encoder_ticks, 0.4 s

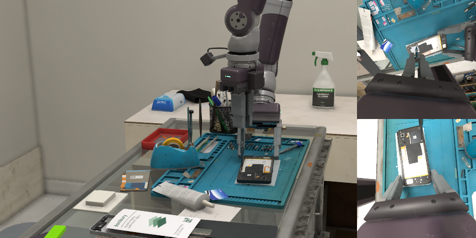R joints -20 53 36 78 85 36 22, 402 76 25, -8 59 -80, 99 13 0, 74. L joints -1 25 34 100 0 21 156, 415 183 133, 1 0 -100, -43 -90 0, 14. Torso joints 925. Base. Camera 121 1414 486, 33 -91 -26, -94 -33 -3
1818,2651,2461,2931,3015,2457,2295,74,2035,2327,2430,3188,2047,2288,3823,14,925,0,0,2048

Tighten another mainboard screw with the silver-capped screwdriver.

1819,2651,2461,2931,3014,2458,2296,68,2037,2329,2431,3187,2046,2287,3896,0,925,0,0,2048
